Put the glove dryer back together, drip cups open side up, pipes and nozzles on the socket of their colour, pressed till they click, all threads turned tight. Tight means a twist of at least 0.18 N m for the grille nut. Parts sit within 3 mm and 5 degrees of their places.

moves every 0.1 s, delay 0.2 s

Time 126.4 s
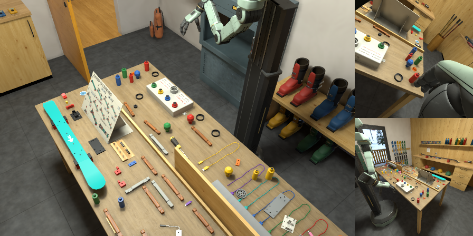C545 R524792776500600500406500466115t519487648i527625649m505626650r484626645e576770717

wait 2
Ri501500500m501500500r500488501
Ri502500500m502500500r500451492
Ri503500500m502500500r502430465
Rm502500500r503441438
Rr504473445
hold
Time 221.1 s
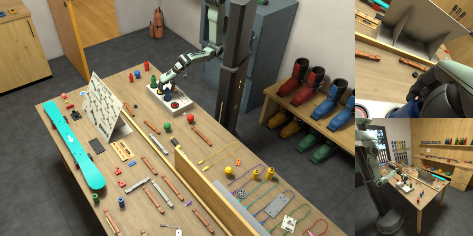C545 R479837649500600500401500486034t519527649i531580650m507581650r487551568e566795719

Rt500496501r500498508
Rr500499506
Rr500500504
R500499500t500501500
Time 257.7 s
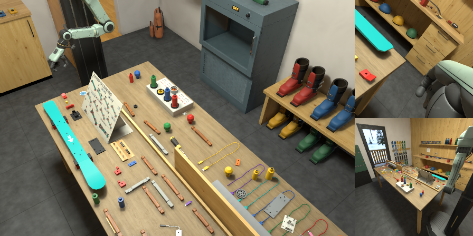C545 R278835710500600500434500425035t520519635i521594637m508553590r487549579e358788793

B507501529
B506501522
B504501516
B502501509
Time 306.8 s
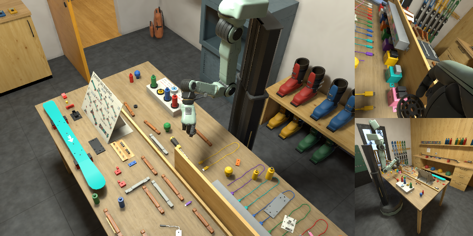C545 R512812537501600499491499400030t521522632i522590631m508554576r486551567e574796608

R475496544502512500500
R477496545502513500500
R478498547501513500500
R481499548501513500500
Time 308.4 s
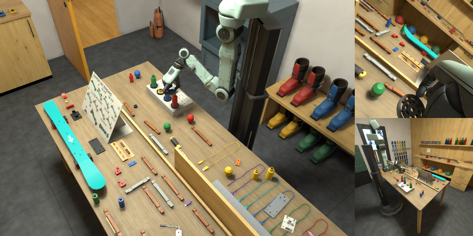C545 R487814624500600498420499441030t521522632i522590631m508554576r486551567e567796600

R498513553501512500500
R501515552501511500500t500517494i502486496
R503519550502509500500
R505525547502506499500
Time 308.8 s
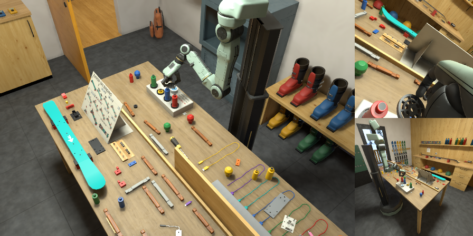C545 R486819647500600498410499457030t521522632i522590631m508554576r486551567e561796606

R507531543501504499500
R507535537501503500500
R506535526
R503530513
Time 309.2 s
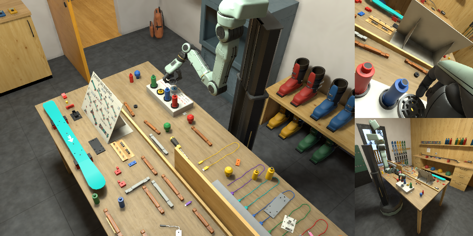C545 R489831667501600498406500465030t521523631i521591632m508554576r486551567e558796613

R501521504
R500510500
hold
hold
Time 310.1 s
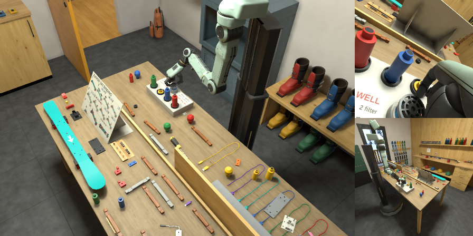C545 R491843672500600499406500466030t521523631i521591632m508554576r486551567e558796614

R500507500
R500508500
R500508500
R500508500
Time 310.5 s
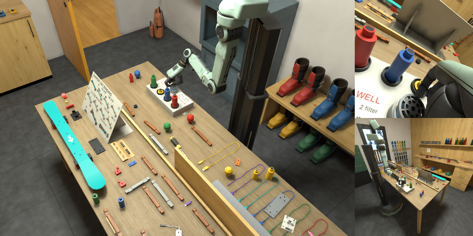C545 R491845672499600498406498466030t521523631i521591632m508554576r486551567e559796614

R500507500
R500504500
hold
hold
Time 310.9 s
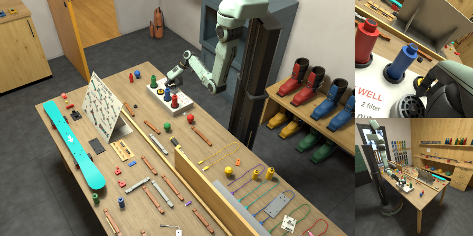C545 R491848672499600498406498466030t521523631i521591632m508554576r486551567e559796613

Rt500508498i501492498
Rt501500500i500499500
Rt500499501i500501501
Rt499499502i500501502
Rt498498503i499502503
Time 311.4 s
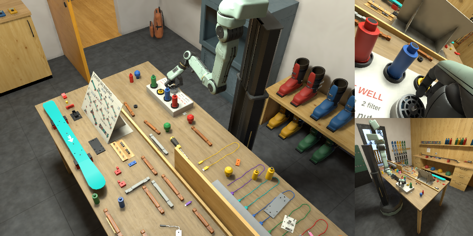C545 R491848672499600498406498466031t521522632i521591633m508554576r486551567e559796613

Rt499499503i499502503
Rt498495509i498505509m500500501r500500501
Ri499504507m500499506r500498506
Rt499496505m500500507r500497508
Rm500500507r500497508
R500499500t501499499m500500507r500499506
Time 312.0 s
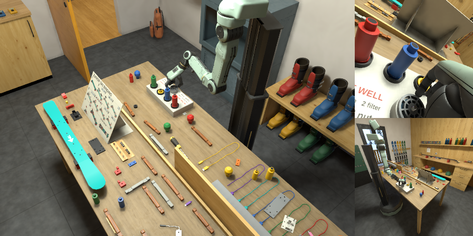C545 R491848672499600498406498466039t518516642i520597642m508553581r487549572e559796613

R500497500m500499506r500500504
R500495500
R500493500r500500502
R500486500
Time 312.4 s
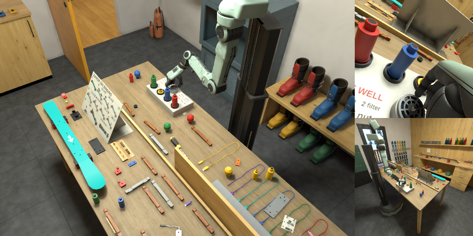C545 R491847672499600498406498466040t519516641i520597642m508552588r486548578e559796613

R500475500
R500476500
R500488500
hold
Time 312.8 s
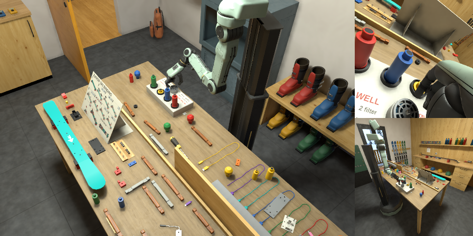C545 R491839673499600498406498466040t519515641i520597642m508552589r486548580e558796614

hold
hold
Rt501497502i501504503m500500505
Rt502490506i503513507m499506527
Rt500480507i505521507m498534551
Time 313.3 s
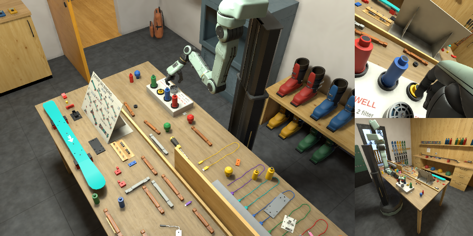C545 R491838673499600498406498466040t519515641i520597642m508552589r486548580e558796614

Rt500477504i508520503m499563551
Rt499484501i507510501m501559530
Rt501491499i506506499m503541508
Rt500497500m502518501
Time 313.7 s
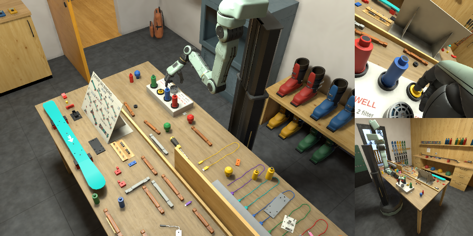C545 R491838673499600498406498466098t520492648i527621650m506598647r486548580e558796614

Rm501508500
Rt499500500
Rt500501500i500497501m500499500
R495495498500504500500t500504501i500492501m500496500
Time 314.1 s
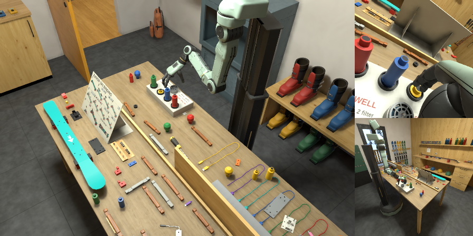C545 R491838673499600498406498466115t520487648i531625649m508625650r486548580e558796614

R487490497500508500500t500507501i500489501m500492500
R476490494501514500500t499510501i500489500m500490500
R467492492501520500500t499511500i500490500m500489500
R462494491500522500500t500510500i500490500m500489500
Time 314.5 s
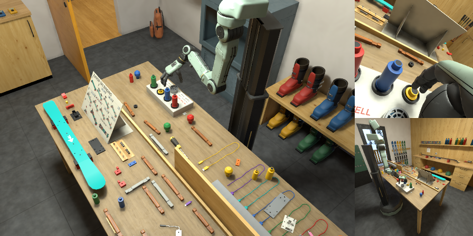C545 R483834671499600499402499482098t520497649i531611650m508616650r486548580e558796613

R461495492500523500500t500510500i500490500m500489500
R461497491501523501500t500510500i500490500m500490500
R461499489501523501500t500511500i500489500m500490500
R461502487501523501500t500511500i500489500m500489500
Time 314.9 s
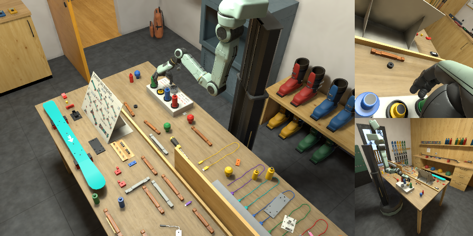C545 R468833668500600499401500513075t519508649i531600650m508604650r486548580e557796610

R461506486501523501500t500510500i500495500m500489500
R462511484501523501500t500509500i500496500m500495500
R463515483500522501500t500502500m500496500
R464519481500522501500t500503500
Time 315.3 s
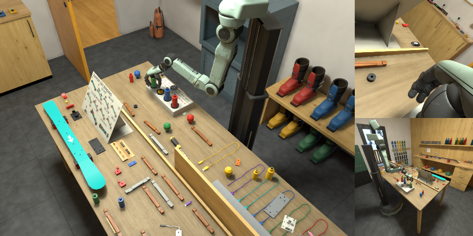C545 R451835662500600500412500547051t519520649i531591650m508591650r486548580e552795610

R464522480501521500500i500498500m500497500
R465524479501521500500t500499500i500499500m500499500
R465524478501521500500t500501500i500501500
R467524479500520500500i500501500
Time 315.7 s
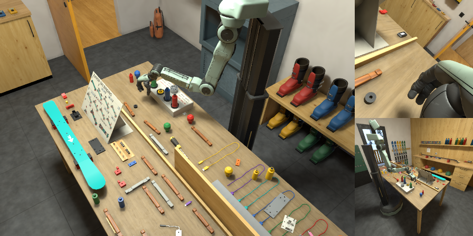C545 R433846652500600500435500576047t519522649i531588650m508589650r486548580e541793610

R470522482500518501500
R477522486500514501500
R487522492500508500500
R496518497
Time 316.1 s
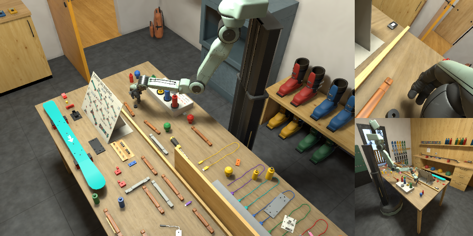C545 R421857645500600500455500589047t519523649i531589650m508589650r486548580e524788608

R500509499
hold
hold
hold
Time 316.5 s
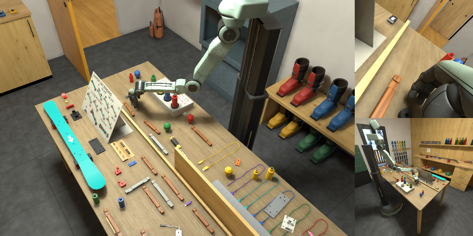C545 R420861644500600500456500590047t519523649i531589650m508589650r486548580e521787608

hold
R500507501
R501514501
R501513501
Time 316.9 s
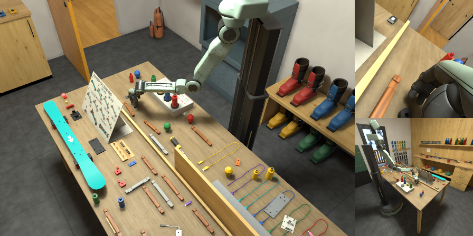C545 R420862644500600500456500590047t519523649i531589650m508589650r486548580e521787608

R500509500
R500505500
hold
hold
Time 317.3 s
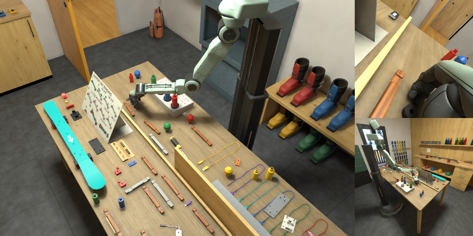C545 R421866645500600500456500590047t519523649i531589650m508589650r486548580e520786609

Rt500502500i500498500m500498500
Rt500505500i500494500m500495500
Rt500505500m500495500
Rt500505500i500494500m500495500
Rt500504500i500494500m500495500
Rt500504500i500494500m500495500
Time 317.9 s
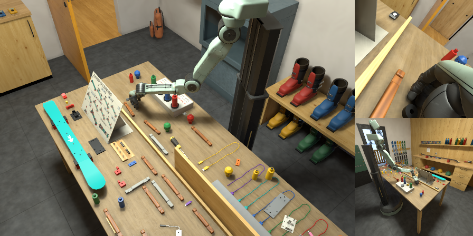C545 R421866645500600500456500590037t520527649i531584650m508584650r486548580e520786609

Rt500505500i500494500m500495500
Rt500505500i500494500m500495500
Rt500505500i500494500m500495500
Rt500502500i500496500m500495500
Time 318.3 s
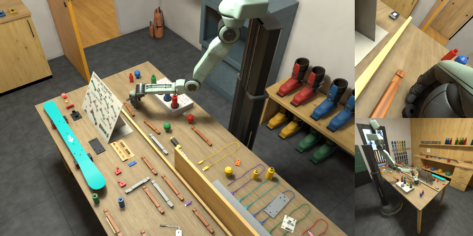C545 R421866645500600500456500590025t520533649i531576650m508578650r486548580e520786609

Rt500500499i500499500m500495500
Rt500503499i500497499m500499499
Rt501509498i499495498m500499498r500500499
Rt501513497i499493498m500497498r500500496
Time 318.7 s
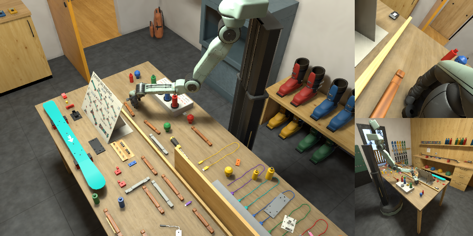C545 R421866645500600500456500590021t519533649i531574651m508573650r486548580e520786609

hold
Rm500496499r500500496
Rt501511498r500500497
Rr500500497
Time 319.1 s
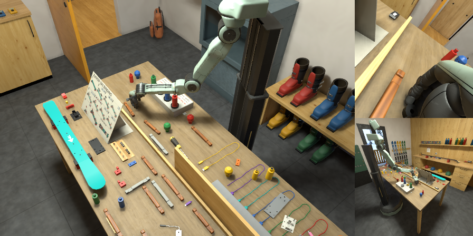C545 R421866645500600500456500590019t519535648i531573650m508573650r487548576e520786609

Ri498493498r500501497
R500499500t501512497i498492498m500495498r500501497
R500490500r500501497
R501480501t502512497r500501497
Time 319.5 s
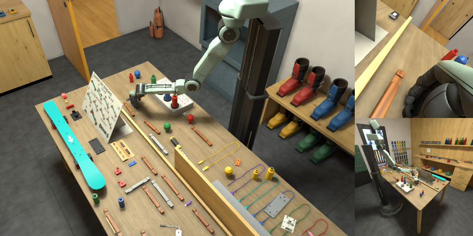C545 R421866645500600500456500590019t519535649i531573651m508573650r486549572e520786609

R507470504500498500500t502513497r500501497
R514464507500496500500t502514496i499491497m499494498r500501498
R522465512500494500500r500502499
R529470518500491500500
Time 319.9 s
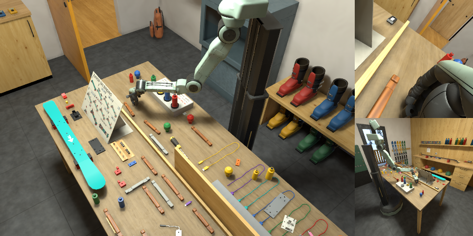C545 R422856646500600500454500589019t519535649i531573651m508573650r486550568e527789608

R534473521500490500500m500495498
R536474522500489499500
R537475522500489499500
R538477521500489500500
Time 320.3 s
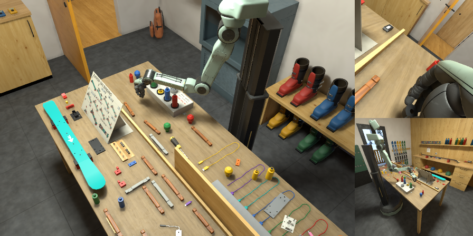C545 R438841655500600500440500580018t519535649i531573651m508573650r486552568e542794609

R541481520500488500500
R543485519500487499500
R545490517500486499500
R547496515500486499500
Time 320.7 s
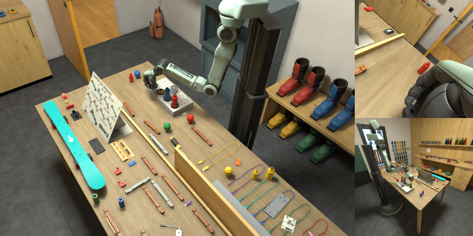C545 R454833662499600500428499570018t519535649i531573651m508573650r486552568e555796607

R547502512500486500500
R547505511500486500500
R546507510500486499500
R543509509500487499500
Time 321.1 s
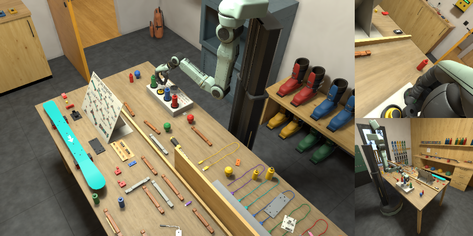C545 R475831668499600500415499552018t519535649i531573651m508573650r486552568e566796601

R529514506501492499500
R512520503500497499500
R503515501500499499500
R500506500
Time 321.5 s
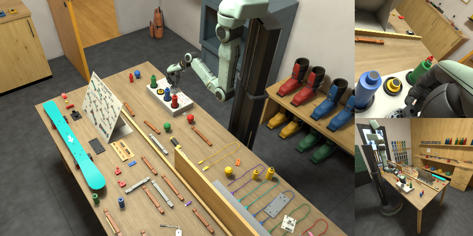C545 R490838672499600500407499538018t519535649i531573651m508573650r486552568e569796596

hold
hold
hold
R500500501
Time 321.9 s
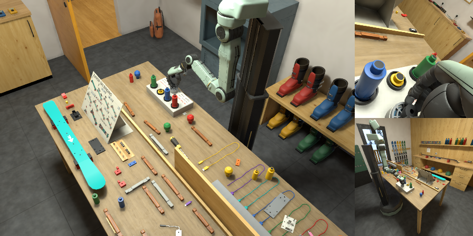C545 R490839672500600500407500538018t519535649i531573651m508573650r486552568e569796595

R501501501
R501505501
R500509500
hold
R500502500
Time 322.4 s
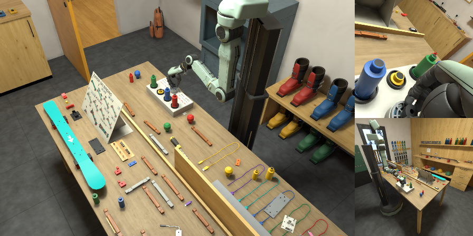C545 R491841672500600500407500538018t519535649i531573651m508573650r486552568e569796595

hold
hold
R500501500500511500500
R500501500500523500500
